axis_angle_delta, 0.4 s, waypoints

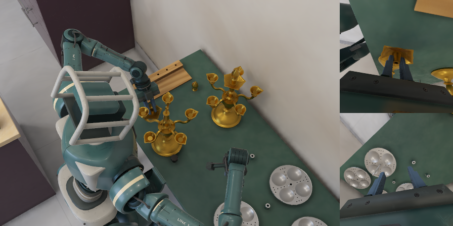R 369 -322 981, -1 0 -100, 40 92 -1, 59. L 339 177 839, -4 -50 -87, 100 -8 0, 17. Base. Camera -124 -665 2403, 29 43 -86, 83 -56 0

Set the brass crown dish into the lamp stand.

right position: 0.0 0.0 0.0
left position: -1.0 1.3 16.0; rotation: 0.01 -0.01 -1.00 22.9; gripper: 0.0
base: 0.0 0.0 0.0
